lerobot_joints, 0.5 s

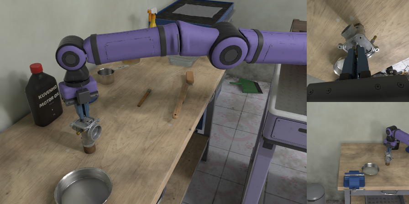R joints 55 77 -8 18 8 85 66, 723 -802 156, 1 -1 -100, -84 55 -1, 6. Camera 1234 -332 622, -76 -35 -55, -42 91 -1
{"j1.pos": 54.8, "j2.pos": 76.5, "j3.pos": -8.4, "j4.pos": 18.3, "j5.pos": 8.3, "j6.pos": 84.8, "j7.pos": 65.8, "grip.pos": 6}

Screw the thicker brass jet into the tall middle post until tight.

{"j1.pos": 54.1, "j2.pos": 76.4, "j3.pos": -13.0, "j4.pos": 19.2, "j5.pos": 13.1, "j6.pos": 84.2, "j7.pos": 125.4, "grip.pos": 6}
